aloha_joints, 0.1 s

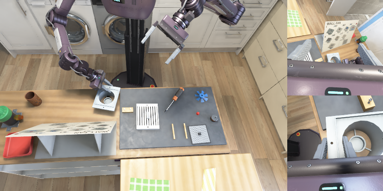R joints 24 35 -45 91 -65 -13 -160, 416 -43 65, -2 62 -78, 100 3 0, 34. L joints 6 73 30 142 -68 -1 -43, 454 207 490, 73 -47 -50, -28 -86 42, 110. Torso joints 897. Base. Camera 937 237 1000, -48 -6 -87, -20 98 4
[0.112, 1.274, 0.520, 2.476, -1.192, -0.010, -0.748, 1.00, 0.426, 0.614, -0.789, 1.582, -1.140, -0.225, -2.796, 0.31, 0.897, 0.000, 0.000, 0.000]

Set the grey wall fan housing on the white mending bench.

[0.114, 1.276, 0.519, 2.477, -1.191, -0.010, -0.744, 0.64, 0.425, 0.615, -0.789, 1.584, -1.139, -0.226, -2.797, 0.48, 0.897, 0.000, 0.000, 0.000]
